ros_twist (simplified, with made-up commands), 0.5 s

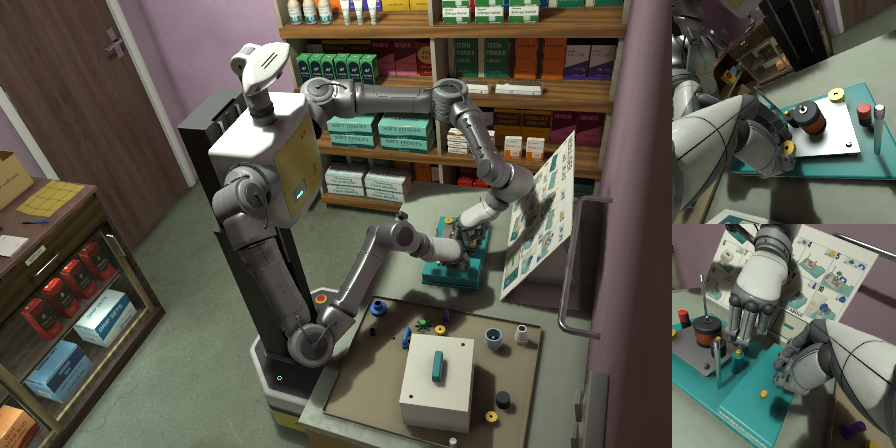R 545 -36 62, 4 30 -95, 97 24 11, 5, tips 17 40 134, 26 61 136, 7 61 135, -11 43 71. L 575 71 51, 0 0 -100, 88 48 0, 23, tips 15 -32 134, 25 -70 135, 7 -71 135, -11 -44 65. Base. Camera 832 -1061 1168, -39 65 -65, 91 37 -18

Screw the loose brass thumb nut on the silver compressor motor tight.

right_twist: {linear: {x: 0.000, y: 0.001, z: 0.000}, angular: {x: 0.00, y: 0.00, z: 0.00}}
right_gripper: {position: 0.013}
right_thumb: {thumb_x: 0.000, thumb_y: 0.000, thumb_z: 0.000}
right_index: {index_x: 0.000, index_y: 0.000, index_z: 0.000}
right_middle: {middle_x: 0.000, middle_y: 0.000, middle_z: 0.000}
right_ring: {ring_x: 0.000, ring_y: 0.000, ring_z: 0.000}
left_twist: {linear: {x: 0.001, y: 0.004, z: -0.001}, angular: {x: 0.02, y: 0.01, z: 1.84}}
left_gripper: {position: 0.022}
left_thumb: {thumb_x: 0.000, thumb_y: 0.000, thumb_z: 0.000}
left_index: {index_x: 0.000, index_y: 0.000, index_z: 0.000}
left_middle: {middle_x: 0.000, middle_y: 0.000, middle_z: 0.000}
left_ring: {ring_x: 0.000, ring_y: 0.000, ring_z: 0.000}
cmd_vel: {linear: {x: 0.000, y: 0.000}, angular: {z: 0.000}}
